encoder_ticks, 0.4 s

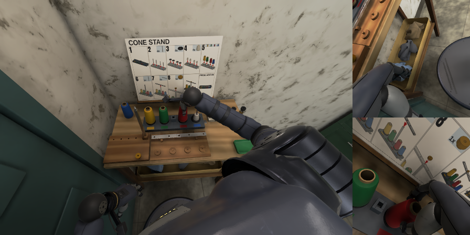R joints 12 44 -19 118 16 -89 57, 496 -332 114, 0 0 -100, 88 -48 0, 42, tips 15 18 125, 24 76 126, 6 75 125, -10 43 56, -22 42 50. L joints -15 14 -25 123 20 -88 -38, 267 97 -22, -13 25 -96, -34 90 28, 96, tips 15 12 123, 21 -106 124, 4 -106 125, -13 -107 122, -28 -104 102. Torso joints 737. Base. Head -33 52. Camera 113 -41 661, 52 -33 -79, -54 -84 0
2190,2546,1832,3387,2229,1035,2700,42,15,18,125,24,76,126,6,75,125,-10,43,56,-22,42,50,1875,2206,1762,3450,2277,1044,1618,96,15,12,123,21,-106,124,4,-106,125,-13,-107,122,-28,-104,102,737,0,0,2048,1677,2641

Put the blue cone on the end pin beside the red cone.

2252,2560,1843,3425,2282,955,2687,56,15,11,125,24,82,126,6,82,125,-10,42,60,-22,41,53,1875,2206,1762,3451,2277,1044,1618,96,15,12,123,21,-106,124,4,-106,125,-13,-107,122,-28,-104,102,737,0,0,2048,1679,2641
